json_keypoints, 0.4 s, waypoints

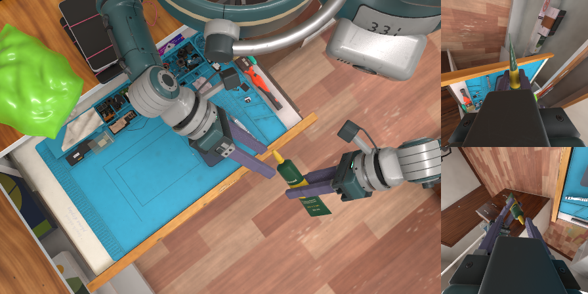R 346 -164 182, 23 78 -59, -75 -24 -61, 50. L 378 -93 113, 19 -66 -73, 80 -33 50, 20. Camera 474 -230 886, -19 -1 -98, -13 99 1
{"right": {"points": [319.1, -257.6, 252.9, 372.5, -155.9, 203.7, 319.9, -172.8, 161.1]}, "left": {"points": [355.2, -14.1, 200.8, 394.0, -99.4, 123.3, 362.2, -86.5, 103.3]}}

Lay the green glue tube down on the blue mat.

{"right": {"points": [306.3, -243.8, 241.2, 347.5, -135.9, 193.5, 307.7, -165.0, 144.2]}, "left": {"points": [340.4, -2.0, 188.5, 369.8, -91.8, 112.7, 350.3, -74.9, 92.2]}}
